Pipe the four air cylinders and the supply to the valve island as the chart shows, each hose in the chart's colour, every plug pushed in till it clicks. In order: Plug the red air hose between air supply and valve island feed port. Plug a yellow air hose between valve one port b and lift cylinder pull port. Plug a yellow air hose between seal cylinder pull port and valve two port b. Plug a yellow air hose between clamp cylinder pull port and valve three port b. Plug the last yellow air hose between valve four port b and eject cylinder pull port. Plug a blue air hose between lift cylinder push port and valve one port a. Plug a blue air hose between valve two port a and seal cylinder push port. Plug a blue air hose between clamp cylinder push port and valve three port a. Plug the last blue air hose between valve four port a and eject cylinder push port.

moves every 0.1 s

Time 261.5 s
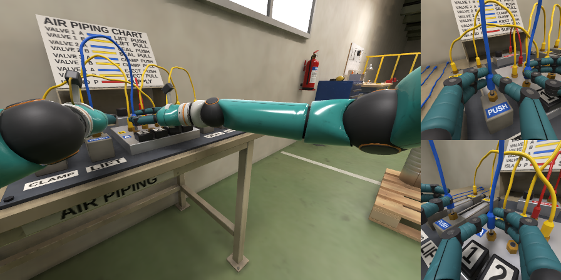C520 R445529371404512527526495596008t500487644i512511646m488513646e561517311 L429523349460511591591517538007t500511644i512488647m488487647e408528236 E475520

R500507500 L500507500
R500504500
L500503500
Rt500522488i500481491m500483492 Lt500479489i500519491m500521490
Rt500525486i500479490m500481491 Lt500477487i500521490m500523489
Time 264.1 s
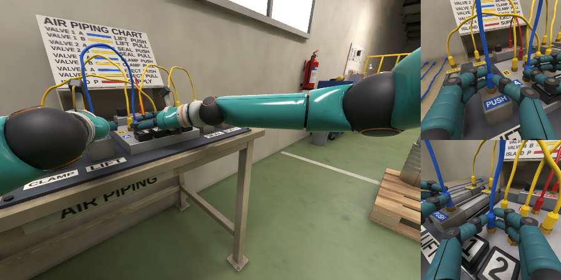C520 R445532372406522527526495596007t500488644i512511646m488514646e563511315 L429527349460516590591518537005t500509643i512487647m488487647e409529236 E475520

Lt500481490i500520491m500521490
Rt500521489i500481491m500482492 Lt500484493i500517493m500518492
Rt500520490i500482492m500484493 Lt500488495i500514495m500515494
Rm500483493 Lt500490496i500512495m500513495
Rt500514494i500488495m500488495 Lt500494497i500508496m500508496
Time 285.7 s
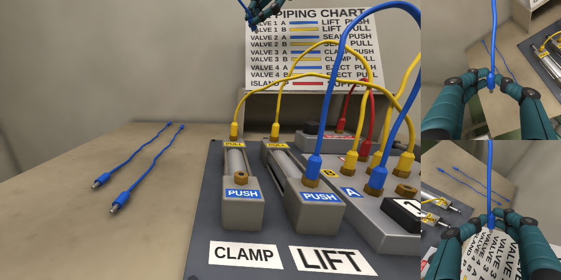C520 R529462388432573507467461586008t500487644i512511646m488513646e586445316 L452462323504573569579539454008t500513645i512489646m488488647e389445246 E475520

B445484427
B442483423
B440483421
B439483419
B439483418
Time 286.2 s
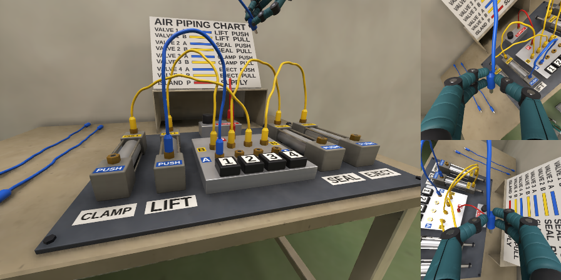C520 R529462388431572507467461586008t500487644i512511646m488513646e586445316 L452462323504573568579540454008t500513645i512489646m488488647e389446246 E475520

B440483419
B442483422
B444484426
B447484430
B452485436
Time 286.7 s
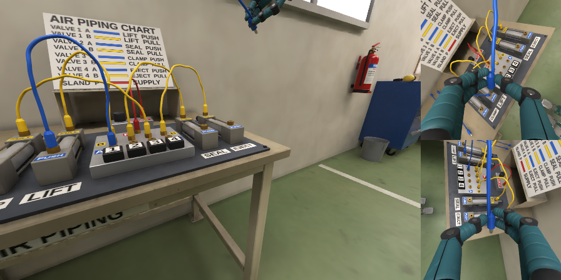C520 R529462388431572507467461586008t500487644i512511646m488513646e591445312 L452462323504573569579540454008t500513645i512489646m488488647e392446247 E475520

B458487443
B464489450
B470490459
Rt500521490i500483492m500483493 B477492469
Rt500519491i500484493m500485494 B484494478
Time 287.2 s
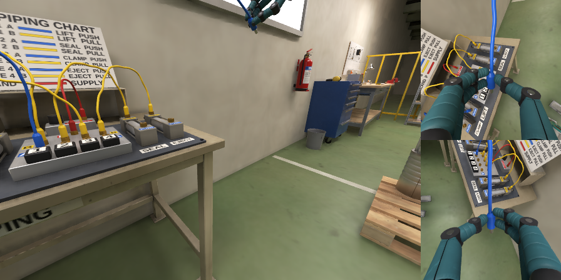C520 R529462388431572507467460586008t500487644i512511646m488513646e586445317 L452462323503573569579540454008t500513645i512489646m488488647e389446247 E475520

B491497487
hold
hold
hold
hold
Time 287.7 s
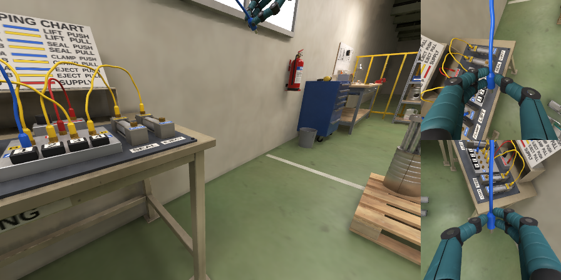C520 R529462388432573507467461586008t500487644i512511646m488513646e586445316 L452462323504573569579540454008t500513645i512489646m488488647e389446246 E475520

hold
hold
hold
R494500498500501501500 L496500500501498500500
R486500496499503503500 L491500500503496500500
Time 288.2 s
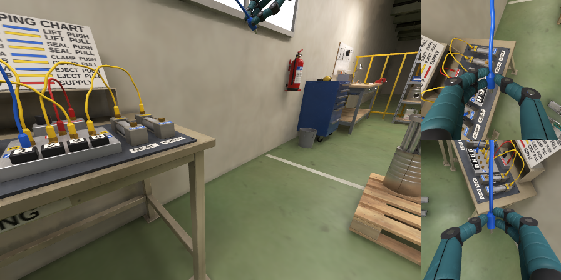C520 R528462388431572507467461586008t500487644i512511646m488513646e587445316 L451462323503572569580540455008t500513645i512489646m488488647e389446246 E475520

R475501493499505506500 L483501500506493499500
R465501491499507508500 L477501501508489498500
R459501489498509509500 L472501501510487499500
R456500487498509510500 L470501501510486499500
R455501487498509510500t500522489i500482492m500482493e505501497 L470502501510486499500
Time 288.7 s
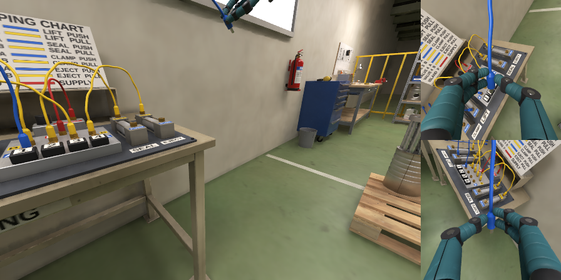C520 R512462384424564514483460590008t500487644i512511646m488513646e592448314 L440462323492562578587543475008t500513645i512489646m488488647e383449240 E475520

R454501487498509510500t500524487i500480490m500480491e501500500 L470502502511486499500
R454501487498510510500t500527485i500478489m500478490e498499501 L470502502511486498500
R454501487498510511500e495499503 L469501502511486498500
R454501487498509511500t500524487i500480490m500480491e491498504 L470502502510485499500
R454502488498509510500t500526485i500478489m500478490 L470502502510485499500
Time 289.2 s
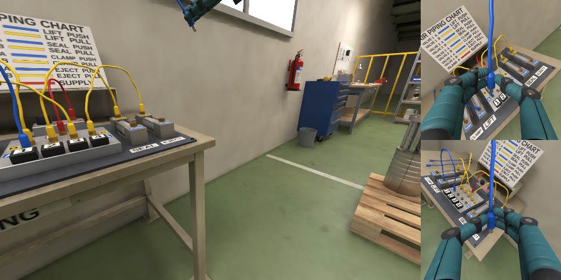C520 R487462378417550526506462592007t500488644i512511646m488513646e590447315 L423462324472547584590542507008t500513645i512489646m488488647e379453234 E475520

R455503489498509510500t500522489i500482492m500482492 L471503503510486499500e496506495
R456504489498509510500t500520490i500483492m500483493 L473505504510486498500
R464511491497508509500 L479513505509486498500
R473518494496507508500t500523488i500481491m500481492 L487522508508487498500
R479526497496506507500t500519491i500484493m500484493 L494529511507488497500t500479489i500517492m500519491
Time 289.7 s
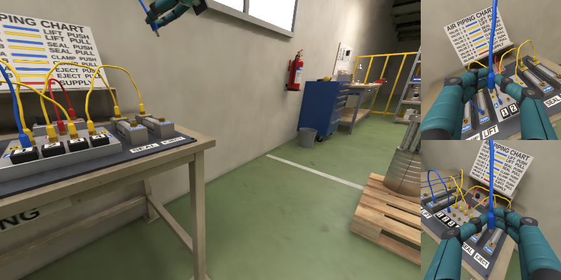C520 R463467373415536538528470591008t500488644i512511646m488513646e580443318 L409468327450532580585534539008t500513645i512489646m488488647e379459236 E475520

R483532498495505506500 L499536513507488496500t500480490i500516493m500518492
R486538499494505506500 L501543514507487496500
R487541502494506506500 L503548516507486496500t500479490e523552527
R487543503494506507500 L504551517507485496500t500480490e529565525
R487543503494506508500 L503553517507484495500t500478489i500518492m500519491e535568520
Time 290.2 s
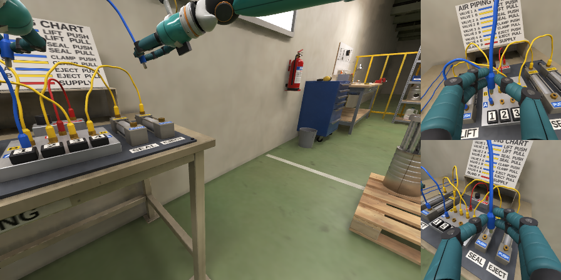C520 R456485373415531543538481590008t500487644i512511646m488513646e575463323 L409488334435528571576523561008t500513645i512489646m488488647e389483248 E475520

R487543503494506507500t500520490i500483492 L502551517507485496500t500475486i500520490m500522489e538563514
R485541504495505507500t500519490 L500548516507487497500t500473484i500522489m500524488e538556507
R484539505497504507500t500519491i500484493 L497545515507490499500t500472484e535549500
R484534506500503508500t500520490i500483492 L492537514507494502500e527539495
R484531507502502508500 L489533513506497505500e519531492
